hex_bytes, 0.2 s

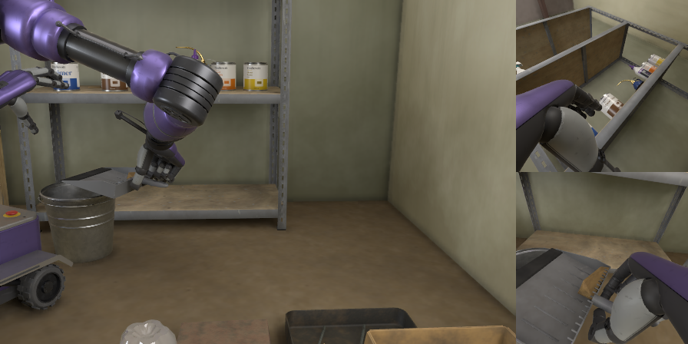R -404 467 1652, -44 89 8, 23 3 97, 3, tips 30 61 195, 31 103 196, 11 79 109, -18 75 98, -39 73 89. L -781 214 1846, 26 50 83, -47 82 -34, 168, tips 26 19 216, 37 -183 218, 7 -183 219, -22 -184 213, -49 -181 180. Camera 774, 0 24 97, 100 -1 0

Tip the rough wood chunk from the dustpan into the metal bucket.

8808627EA8077B8795FFF800800800800800800800800800800800800800800800800800800800800800000800800800800800800800800800800800800800800800
